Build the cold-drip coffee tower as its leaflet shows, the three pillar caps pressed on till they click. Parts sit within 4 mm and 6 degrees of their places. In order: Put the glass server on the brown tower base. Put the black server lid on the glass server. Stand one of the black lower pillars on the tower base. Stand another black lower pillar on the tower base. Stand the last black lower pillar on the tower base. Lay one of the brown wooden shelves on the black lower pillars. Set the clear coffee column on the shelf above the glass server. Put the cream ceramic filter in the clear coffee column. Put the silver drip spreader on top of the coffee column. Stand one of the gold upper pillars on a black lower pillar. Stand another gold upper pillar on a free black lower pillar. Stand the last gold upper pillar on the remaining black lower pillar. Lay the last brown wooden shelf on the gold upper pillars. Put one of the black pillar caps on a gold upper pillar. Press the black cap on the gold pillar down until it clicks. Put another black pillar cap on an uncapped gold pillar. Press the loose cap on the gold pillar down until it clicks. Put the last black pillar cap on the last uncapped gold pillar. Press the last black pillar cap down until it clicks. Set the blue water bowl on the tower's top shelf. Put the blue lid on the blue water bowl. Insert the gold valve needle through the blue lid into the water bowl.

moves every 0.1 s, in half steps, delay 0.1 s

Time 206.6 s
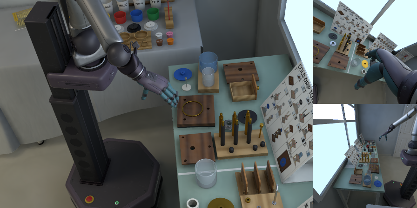C546 R479776523500600500598500481096t515488623i521606624m504606625r487607622l472604602e412679589

E471534
E447562
E433579
E436575
E457551
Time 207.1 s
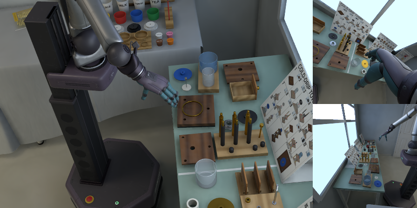C546 R479776523500600500598500481096t515488623i521606624m504606625r487607622l472604602e412679589

hold
hold
hold
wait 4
Rr500499500
Ri501500500m501500500r500480501l501492504
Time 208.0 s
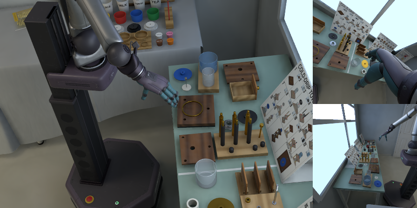C546 R479776523500600500598500481096t515488623i521606624m504606625r487606622l472604602e412679589

Ri502500500m502500500r501448487l503463506
Ri502500500r502437457l507439486
Rr502458447l506446460
Rr502486461l505473456
Rr501499487l501496474
